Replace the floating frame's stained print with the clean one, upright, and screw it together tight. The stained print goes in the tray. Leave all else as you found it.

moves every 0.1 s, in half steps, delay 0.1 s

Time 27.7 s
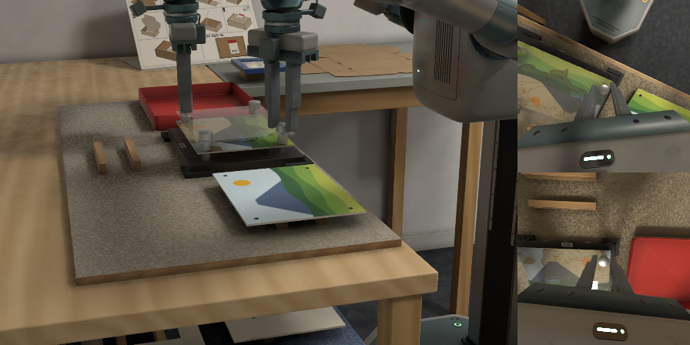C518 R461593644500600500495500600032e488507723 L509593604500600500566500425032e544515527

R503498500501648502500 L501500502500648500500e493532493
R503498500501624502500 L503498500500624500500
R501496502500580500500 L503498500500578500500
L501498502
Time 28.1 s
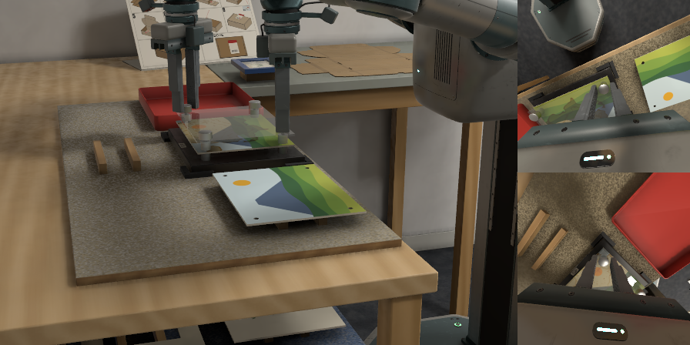C518 R461593644500600500569500572032e491500720 L509593604500600500491500400032e542520527

L501498502500512500500
R501498502500502500485 L501498502500504500485
hold
hold
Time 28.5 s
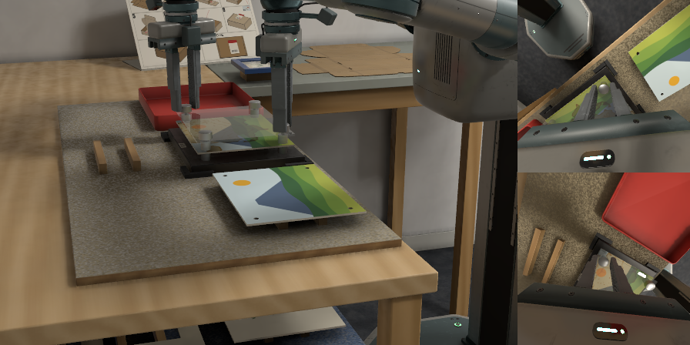C518 R461593644500600500580500560024e491499719 L509593604500600500475500403024e542521526

hold
R503498500500476500500 L501498502500474500500
R503498500500430500504 L501498502500430500504e502486503
R503498500500388500500 L501498502500388500500
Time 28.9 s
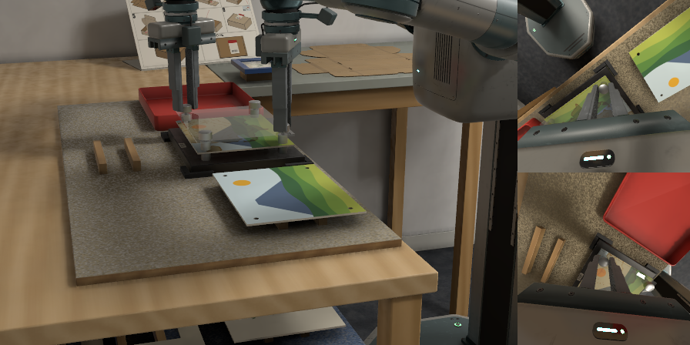C518 R461593644500600500576500565024e491499719 L509593604500600500481500402024e542521526

R503498500500364500500 L501498502500364500500
R503498500500356500500 L501498502498356501500e505472507
R503498500499352498500 L502498503498352501500
R503498500499352498500e484538509 L502498503498352501500e504466509
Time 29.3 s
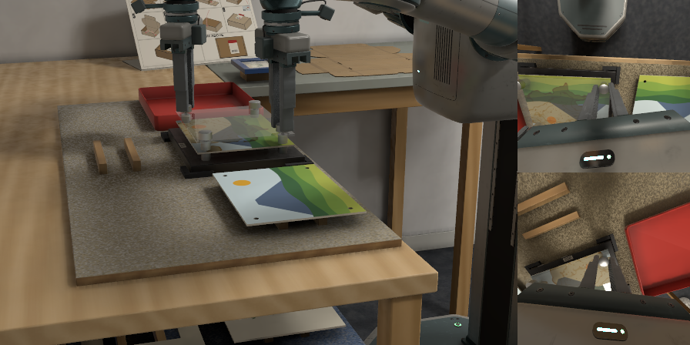C518 R461593644500600501513499599024e489505722 L509593604500600500552500415024e543517527

R503498500499352498500 L502498503498352501500
R503498500497352500500 L502498503500352500500e505468511
R503498500497352500500 L502498503500352500500
R503498500499352498500 L502498503500352500500e506464513
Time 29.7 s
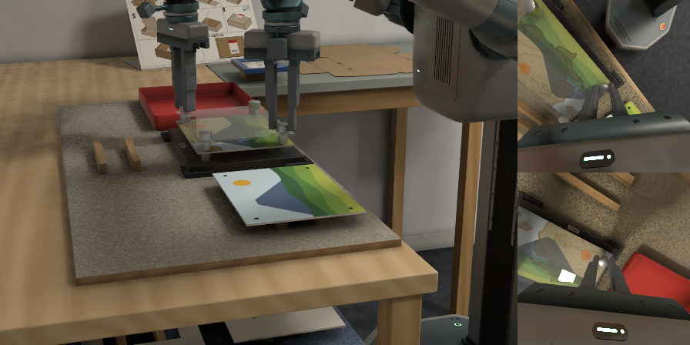C518 R461593644500600500435499576024e486510723 L509593604500600500598500482024e544511528

R503498500499352498500 L501498502500352500500
R503498500499352498500e490530502 L501498502500352500500
R503498500499352498500 L501498502500352500500
R501498502499352498500 L501498502498352501500e505464518
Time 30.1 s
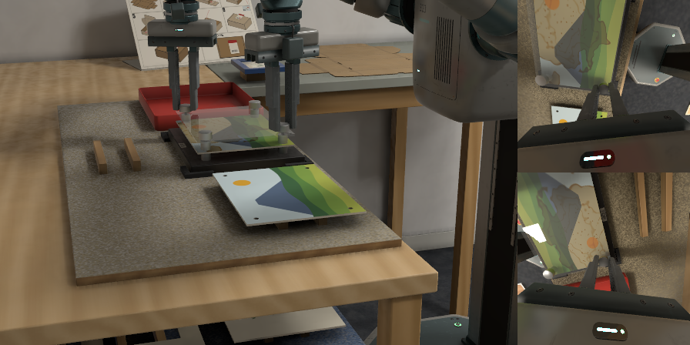C518 R461593644500600500400500503024e485516725 L509593604500600500579500561024e546506530

R501498502500352500500 L501498502498352501500
R501498502499352498500 L501498502498352501500e508458521
R501498502500352500500 L501498502500352500500
R501498502500352500500e494522499 L501498502498352501500e508454526
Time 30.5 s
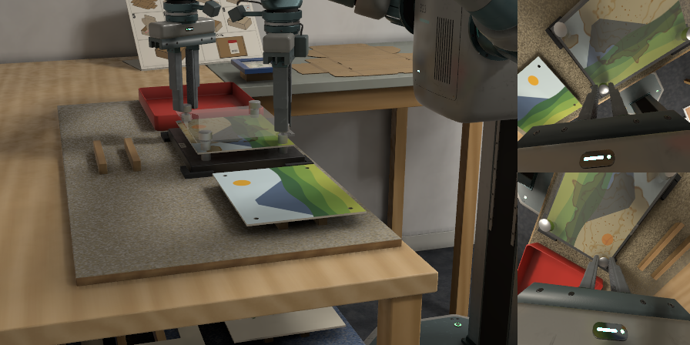C518 R461593644500600500431500428024e483520726 L509593604500600500508500600024e547499533

R501498502500352500500 L501498502498352501500
R501498502500350500500 L501498502498350501500e509452533
R501498502500350500500 L501498502498350501500
R501498502500352500500 L501498502500352500500e509450537
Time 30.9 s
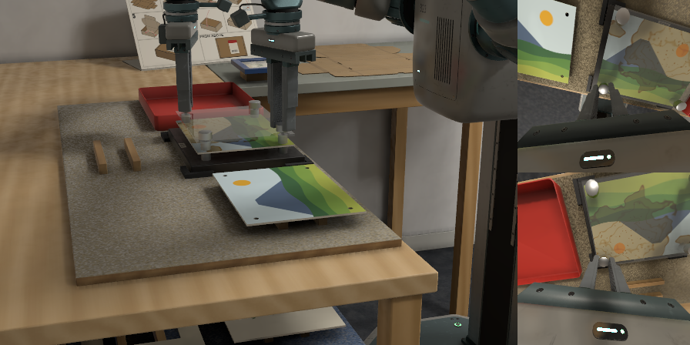C518 R461593644500600500507500400024e482524726 L509593604500600500432500573024e549492537

R501498502500352500500 L501498502500352500500
R501498502500376500500 L501498502500378500500
R501498502500420500500 L501498502498420501500
hold
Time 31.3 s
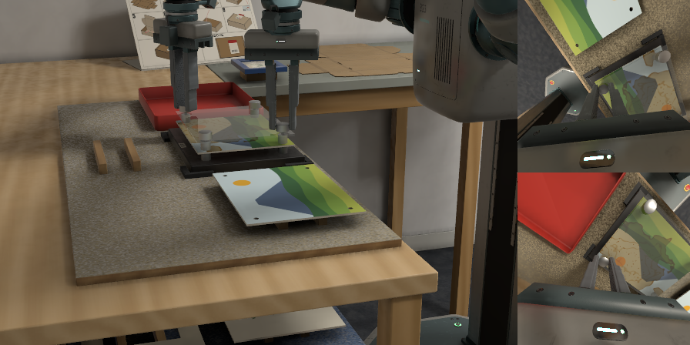C518 R461593644500600500575500434024e482527726 L509593604500600500400500505024e551484543

hold
hold
hold
R503498500500500500510 L503498500500500500510
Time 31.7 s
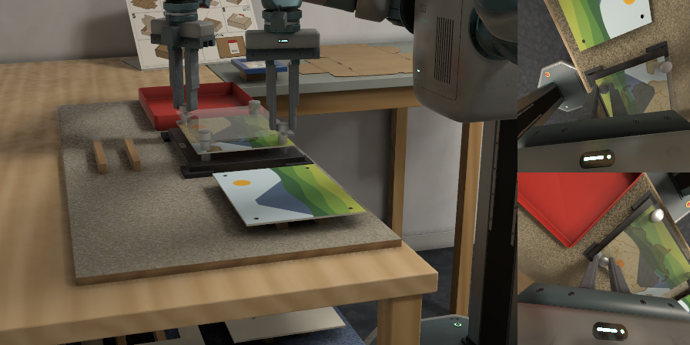C518 R461593644500600500581500441024e482528726 L509593604500600500400500495024e551482545

R503498500500500500508e500496497 L503498500500500500508
hold
R502498499
R502498499500508500500 L502500499501508502500
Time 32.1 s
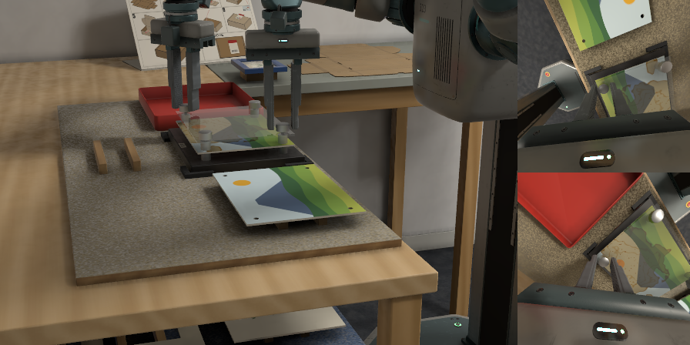C518 R461593644500600500581500441032e482527726 L509593604500600500400500495032e551482545

R502500499500546500500 L500500500500546500500e494520485
R503500500500592500500 L501500502500592500500
R503498500500626500500 L501498502500626500500e486548466
R501498502500642500500 L503498500500642500500
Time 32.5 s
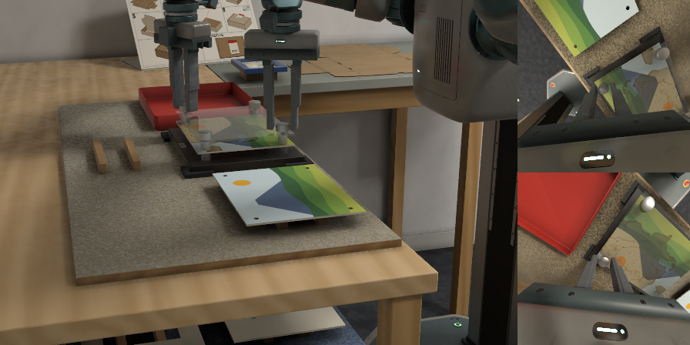C518 R461593644500600500560500420032e482527726 L509593604500600500403500524032e551484543

R501498502500646500500e504480499 L502498499500646500500
R501498502500648500500 L503498500500648500500
R503496500500648500500 L500498500500648500500e485552472
R503498500500648500500 L501498502500648500500
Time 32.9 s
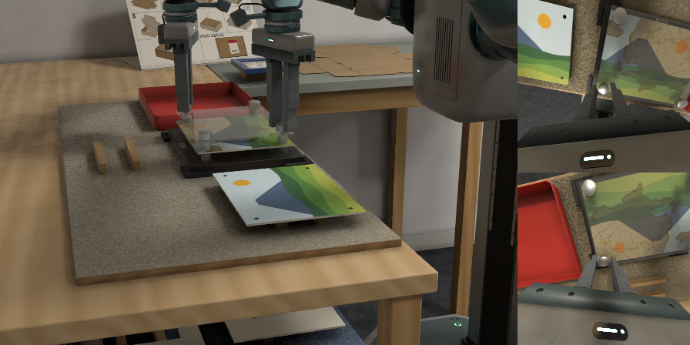C518 R461593644500600500483500402032e483523726 L509593604500600500452500588032e549493537

R503498500500648500500 L501500502500648500500e488544479
R503498500500648500500e505478494 L503500500500648500500
R503498500500648500500 L503500500500648500500
R501498502501648502500 L503498500500648500500
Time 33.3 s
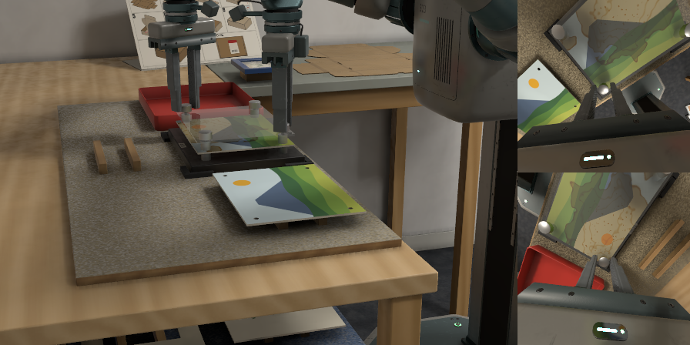C518 R461593644500600500415500447032e483520726 L509593604500600500533500595032e547500533

R501498502500648500500e507474493 L503498500500648500500e488542486
R501498502500648500500 L500498500500648500500
R501496502500648500500 L500498500498648501500
R503498500500648500500 L501500502500648500500e489538491
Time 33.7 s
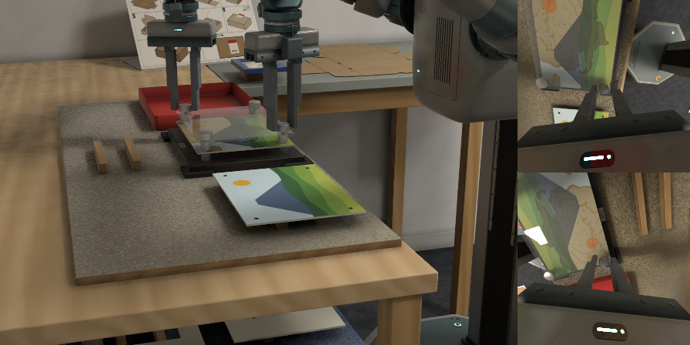C518 R461593644500600500404500527032e485515725 L509593604500600500592500539032e546506530

R503498500500648500500 L503498500500648500500
R503498500500648500500e510468486 L503498500500648500500
R503498500501648502500 L503498500500648500500
R503498500501648502500 L503500500500648500500e491532494
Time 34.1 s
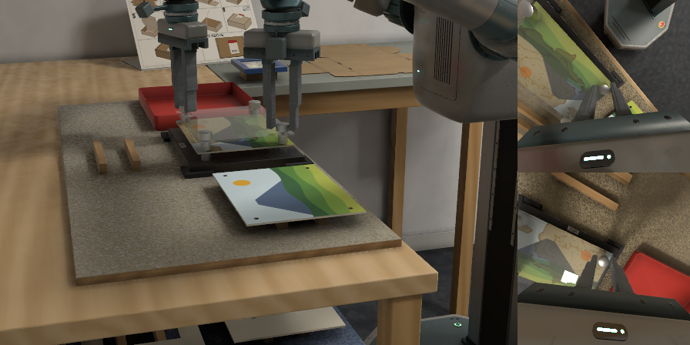C518 R461593644500600500455500590032e486511724 L509593604500600500591500458032e544512528

R501498502500648500500 L501500502500648500500
R501498502500648500500 L501498502501648502500
R501496502500648500500e515464480 L501498502501648502500e493532493
R503498500500648500500 L503498500500648500500
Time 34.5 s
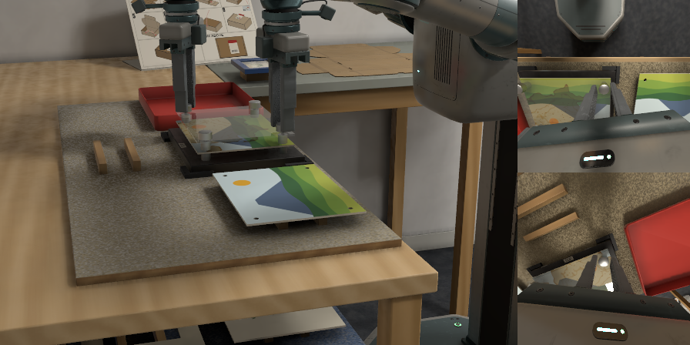C518 R461593644500600500537500593032e488505722 L509593604500600500530500405032e543518527

R502496499500648500500 L503500500500648500500
R501498502500642500500 L501498502500640500500e493526497
R501498502500602500500 L501500502500602500500
R501498502500558500500
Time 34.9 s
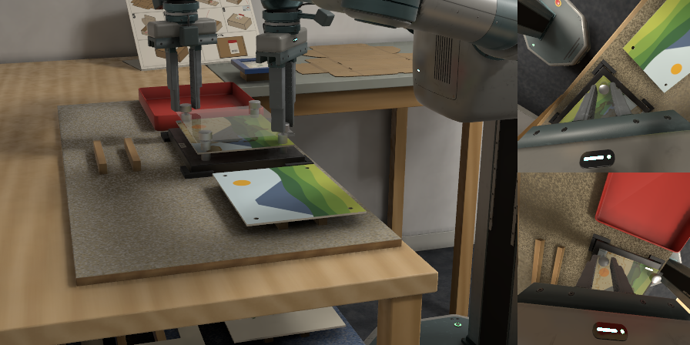C518 R461593644500600500593500537032e491498719 L509593604500600500451500413032e542522526

L503498500500522500500
R501498502500506500485 L501498502500506500485
hold
hold
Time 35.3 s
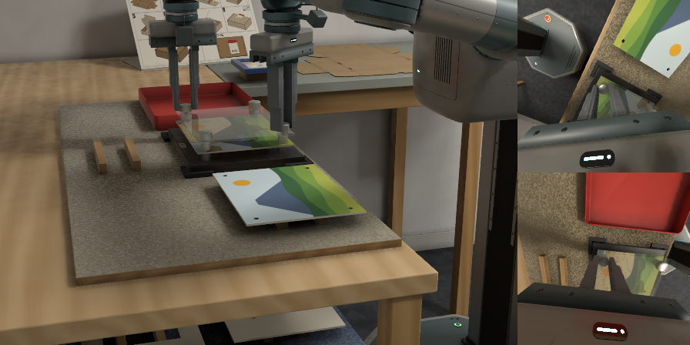C518 R461593644500600500598500522024e492496718 L509593604500600500438500422024e542523526

hold
R503498500500492500500 L501498502500492500500
R503498500500454500504 L501498502500454500504
R503498500500408500500 L501498502500408500500
R503498500500374500500e479538512 L501498502500374500500e503478505
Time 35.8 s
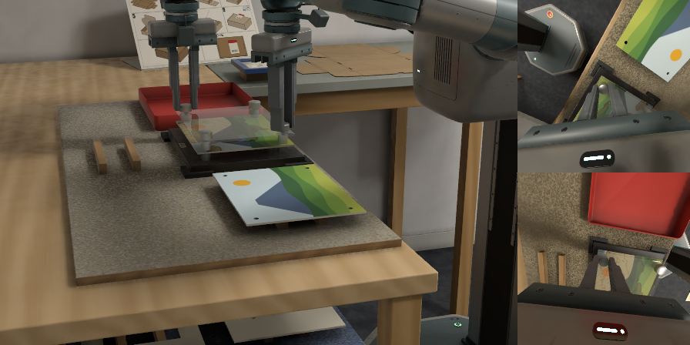C518 R461593644500600500594500534024e492497718 L509593604500600500448500414024e542523526

R503498500500358500500 L501498502500358500500
R503498500500354500500 L501498502498354501500
R503498500499352498500 L501498502498352501500e505472507
R503498500499352498500 L501498502498352501500
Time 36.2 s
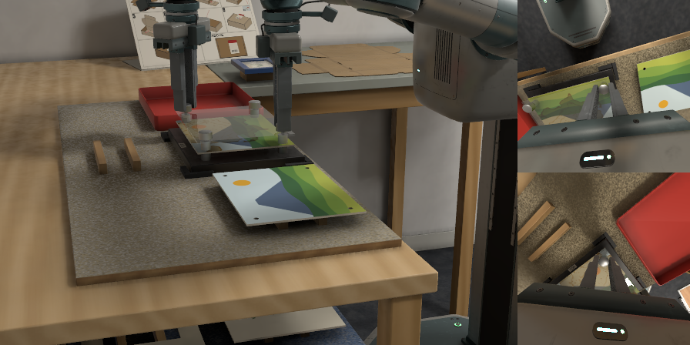C518 R461593644500600501543500590024e489502721 L509593604500600500524500403024e543519526

R503498500499352498500e484540509 L501498502498352501500e506468508
R503498500499352498500 L501498502500352500500
R503498500499352498500 L501498502500352500500e507466510
R503498500499352498500 L501498502500352500500
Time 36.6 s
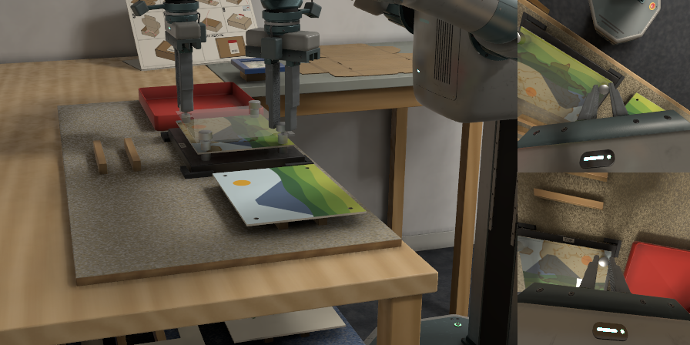C518 R461593644500600501462500592024e487508723 L509593604500600500588500452024e544514527

R503498500497352500500 L501498502498352501500
R503498500497352500500e489532505 L501498502498352501500e505466514
R503498500497352500500 L501498502500352500500
R503498500500350500500 L501498502500352500500e506462515
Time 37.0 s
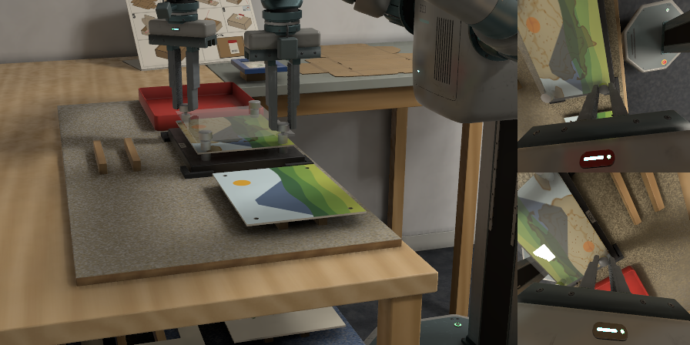C518 R461593644500600500406500534024e485514725 L509593604500600500594500533024e545509529

R503498500500350500500 L501498502500352500500
R503498500500352500500 L501498502500352500500
R503498500499352498500 L501498502500352500500e507460520
R503498500499352498500 L501498502500350500500
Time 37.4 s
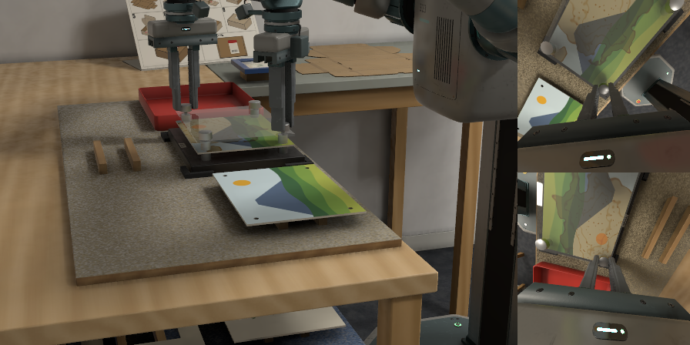C518 R461593644500600500412500453024e484518726 L509593604500600500539500592024e546502531

R503498500499352498500e493524497 L501498502498350501500
R503498500500352500500 L501498502498352501500
R503498500500352500500 L501498502498352501500e508456529
R503498500500352500500 L501498502500352500500
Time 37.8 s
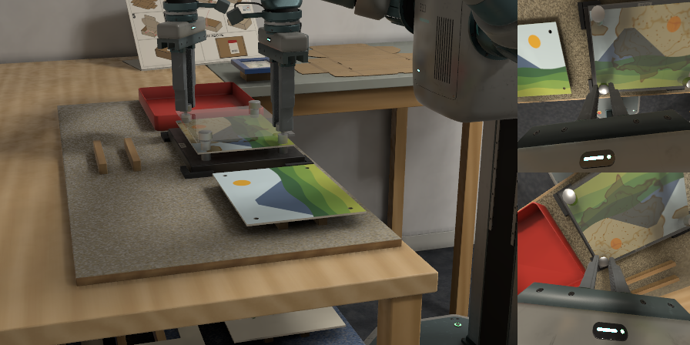C518 R461593644500600500476500403024e483522726 L509593604500600500457500590024e548495535

R503498500500352500500 L501498502500352500500e511450536
R501498502500352500500 L503498500500352500500
R501498502500358500500e497514495 L503498500498360501500
R501496502500398500500 L503496500498398501500
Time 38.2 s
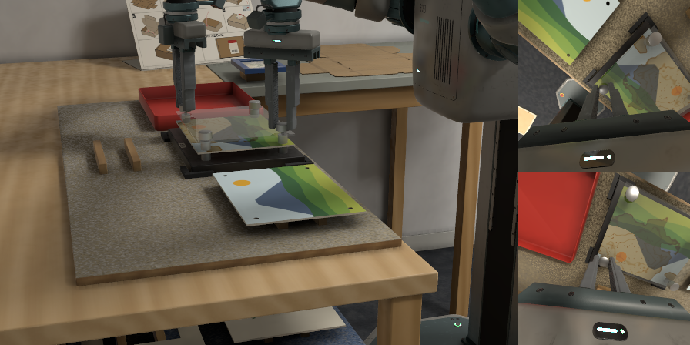C518 R461592644500600500556500417024e482526726 L509593604501600500404500529024e550487540

R501494502500442500500 L501494502
L501494502501478502500
hold
L503496500
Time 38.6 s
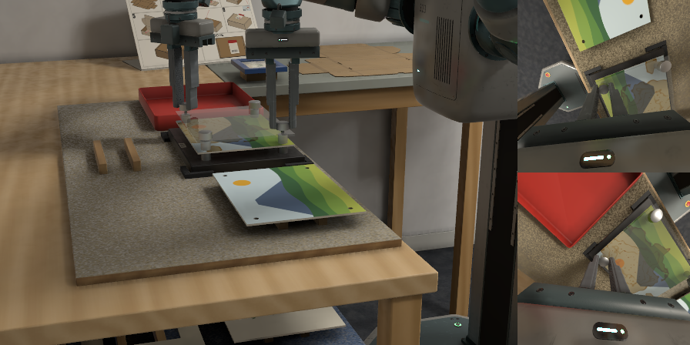C518 R461592644500600500581500441024e482527726 L509592604500600500400500495024e552482544

R503498500 L503496500500500500500
hold
hold
hold
R503476500 L503478500
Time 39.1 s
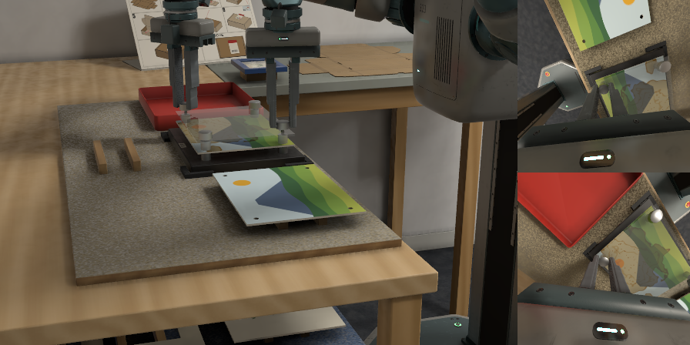C518 R461592644500600500581500441024e482527726 L509592604500600500400500495024e552482544

R501458502500504500500 L499460498500504500500
R493458507500518500500 L488460486500524500500
R484474516500536500500 L474474470500550500500
R470490524500562500500 L455490451500582500500e490552455
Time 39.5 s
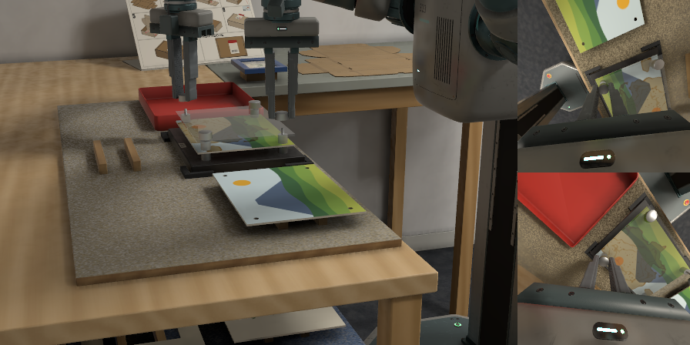C518 R460587644500600500578500437024e482524726 L508587603500600500400500502024e554481543

R459498532500582500500 L441498437500606500500e483582438
R453500538500596500500 L433500430500622500500e473626421
R453498541501602502500 L431500426498628501500e468662413
R453498541501600502500 L431500424498626501500e468662427
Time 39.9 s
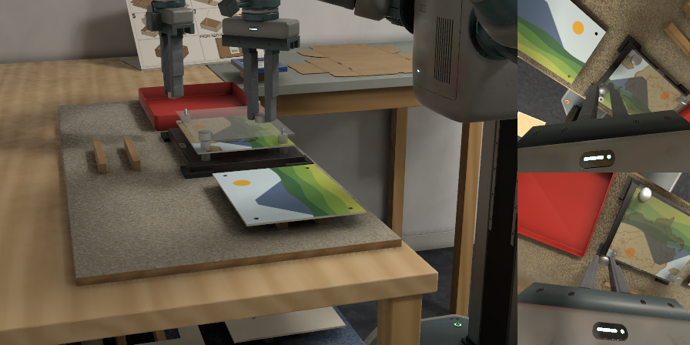C518 R454587650501600500543500410024e483523729 L498586594501600501418500557024e552493533

R454498540501598502500 L433500422498622501500e475628451
R454498540500596500500 L435500426498620501500e483588473
R456498541500596500500 L436500430498620501500e485556489
R456498541500596500500 L436500433498620501500e484540499
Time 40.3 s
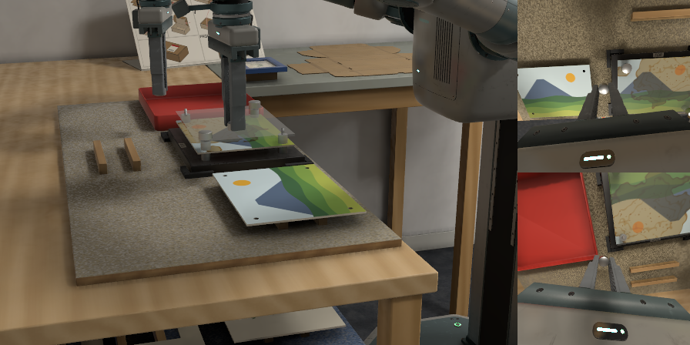C518 R446587656500600500488500401024e484522732 L486586581501600501473500596024e548515523

R454498540501596502500 L434500431498620501500e482534503
R453500538501596502500 L434500431498620501500e480532507
R453504538501596502500 L436498430500620503500e477530509
R456512538500596503500 L434502431500620503500e473530514
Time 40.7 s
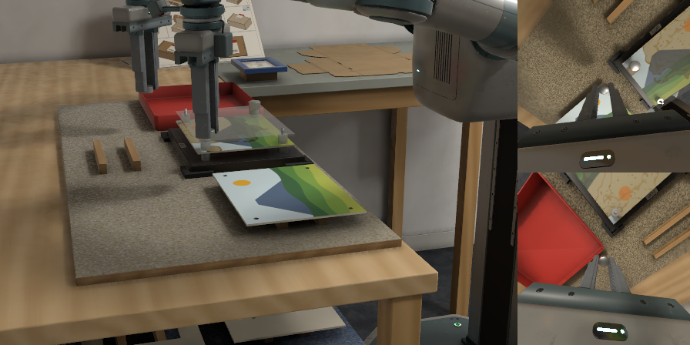C518 R438587663500600500438501421024e484521734 L475587570501600500539499592024e546521523

R456528538500592503500 L436510433498620501500e473532517
R459546536498586501500 L437526435498616501500e469540519
R470568526500564500500 L449556448498596501500e470558514
R483584517500540500500 L464588459498570501500e476568507
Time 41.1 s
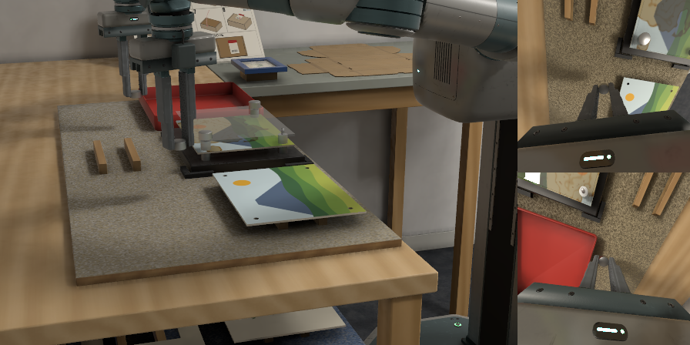C518 R431592669500600500408500462024e484523736 L464589560501600500588499548024e542526525

R493578507 L479596478500540503500e484564502
R500564503 L493584490e490548500
R501536502 L499552498
R504516502498502501500
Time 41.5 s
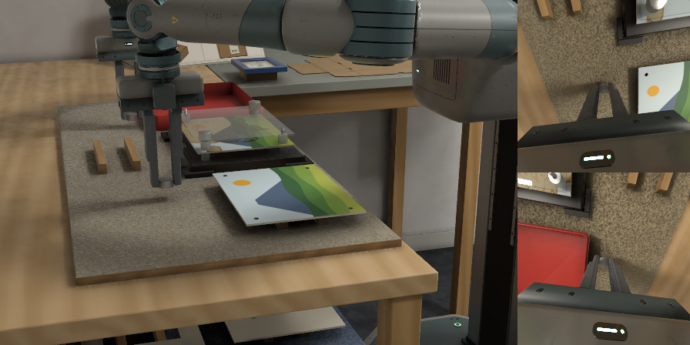C518 R429604670500600500404500473024e483529736 L460604556501600500596499527024e540535525

hold
R503500500
R502498499500500500500
hold
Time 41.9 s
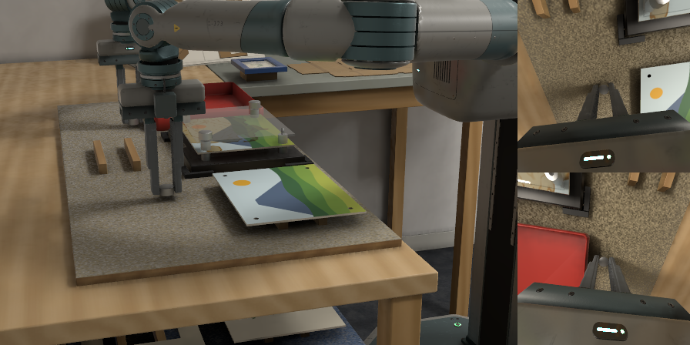C518 R429606670500600500403500474024e483530737 L460606556500600500596500526024e540537524

hold
R503506500 L503506500
R503514500 L503514500
R503514500 L502514499
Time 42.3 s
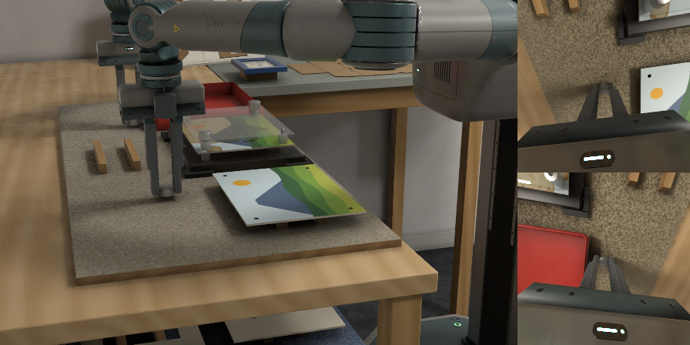C518 R429606670500600500403500474024e483530737 L460606556500600500596500526024e540537524

R501508502500500500513 L500508500500500500513
hold
hold
hold
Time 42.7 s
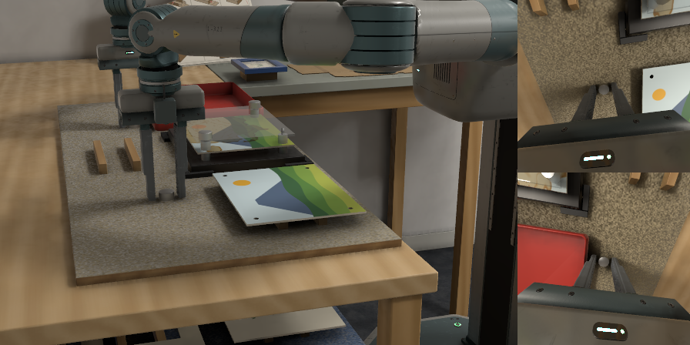C518 R429608670500600500403500474037e483531737 L460608556500600500596500526037e540538524

R503498500
hold
L503498500
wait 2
R503470500 L503472500
R503444500 L503444500500502500500
R504422499500504500500 L502428503500504500500
R513418498500514500500 L506426508500512500500
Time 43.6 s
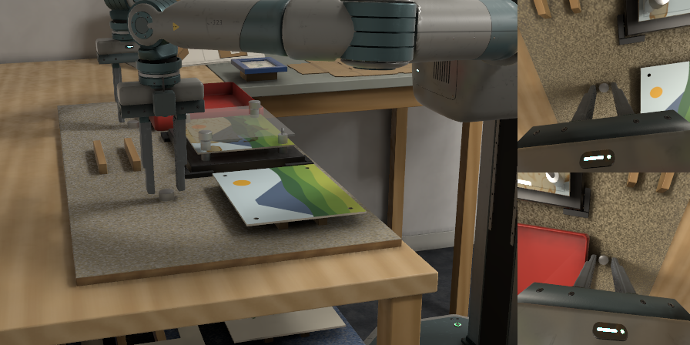C518 R429603670500600500403500474037e483530737 L460603556500600500597500526037e540537524

R539420492500542500500 L509430523500536500500e495464513
R564424487500572500500e516442508 L512428538500562500500
R585444482500596500500e521436512 L517440552500582500500
R597464481500608500500e519444513 L522456558500594500500
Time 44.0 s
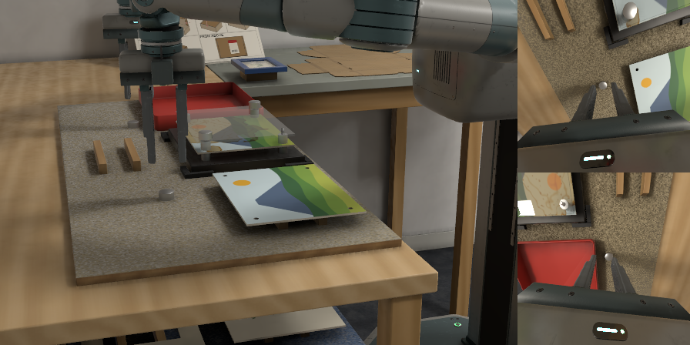C518 R436591668500600500400500499037e485522738 L461592559500600500600500504037e540531525

R601484480500614497500e517454510 L523478560500598500500
R603494479500616497500 L521488561500600500500
R603498479500618497500 L521496561500600500500
R606498477500620500500 L523498560500602500500
